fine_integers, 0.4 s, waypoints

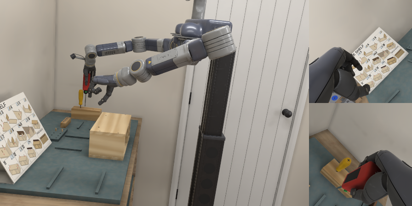R 639 -395 285, 0 0 -100, 24 -97 0, 37, tips 15 19 124, 21 71 126, 4 71 126, -13 65 122, -28 67 110. L 436 312 373, 40 -12 -91, -86 30 -42, 22, tips 15 -21 124, 15 -73 125, 7 -43 74, -10 -40 66, -21 -39 59. Base. Camera 209 1471 678, -1 -97 -25, -99 -2 10
63944,-39508,28459,-31146,-3779,-83,3668,1536,1917,12441,2134,7067,12565,384,7102,12567,-1250,6521,12215,-2759,6695,10952,43632,31214,37252,-16402,23137,-4905,2214,1496,-2077,12427,1497,-7257,12519,652,-4326,7419,-977,-4020,6609,-2132,-3901,5949,0,0,0

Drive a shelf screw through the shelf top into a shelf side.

70062,-29645,25385,-29948,-9347,-12,2194,1633,4150,11926,2084,5734,12253,401,6344,12337,-1236,6403,12187,-2750,6730,10950,43570,31294,37200,-16400,23124,-4904,2236,1503,-2045,12419,1492,-7285,12504,650,-4328,7431,-983,-4018,6614,-2108,-3904,5960,-5,24,-2
